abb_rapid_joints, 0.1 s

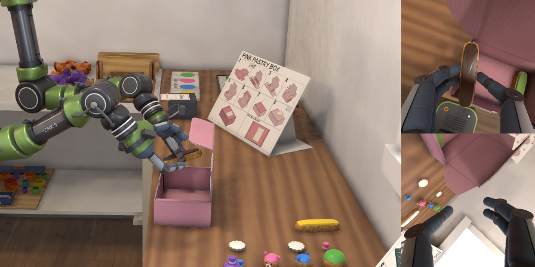R joints 12 -7 129 0 -82 -66, 559 -242 1109, 80 42 -42, -1 72 70, 53, tips 0 -36 146, 12 35 147, -12 35 147. L joints -22 1 108 19 -63 112, 561 38 982, 50 13 -86, 23 -97 -1, 26, tips 0 22 145, 12 -21 147, -12 -21 147. Torso joints 737. Base. Camera 555 -1640 1690, 4 93 -36, 100 -3 3
T_ROB_R: MoveAbsJ [12.3,-6.7,129.0,0.0,-82.5,-65.6], vmax, fine, tool0;
T_ROB_R: g_MoveTo 53.3;
T_ROB_R: Set_thumb [0.0,-35.6,145.9];
T_ROB_R: Set_index [11.5,35.0,146.7];
T_ROB_R: Set_middle [-11.5,34.5,146.6];
T_ROB_L: MoveAbsJ [-21.9,0.6,107.5,19.2,-63.1,111.8], vmax, fine, tool0;
T_ROB_L: g_MoveTo 25.8;
T_ROB_L: Set_thumb [0.0,21.9,144.9];
T_ROB_L: Set_index [11.5,-20.7,146.6];
T_ROB_L: Set_middle [-11.5,-21.3,146.5];
Set_torso [736.8];
Set_base [0.0,0.0,0.0];

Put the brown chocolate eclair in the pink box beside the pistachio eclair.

T_ROB_R: MoveAbsJ [12.4,-6.7,128.9,0.1,-82.5,-65.6], vmax, fine, tool0;
T_ROB_R: g_MoveTo 53.8;
T_ROB_R: Set_thumb [0.0,-35.9,146.0];
T_ROB_R: Set_index [11.5,35.3,146.7];
T_ROB_R: Set_middle [-11.5,34.7,146.5];
T_ROB_L: MoveAbsJ [-27.9,4.0,101.9,24.4,-61.5,103.2], vmax, fine, tool0;
T_ROB_L: g_MoveTo 11.1;
T_ROB_L: Set_thumb [0.0,17.8,143.9];
T_ROB_L: Set_index [11.5,-17.2,145.2];
T_ROB_L: Set_middle [-11.5,-17.7,145.6];
Set_base [0.1,-0.1,0.0];
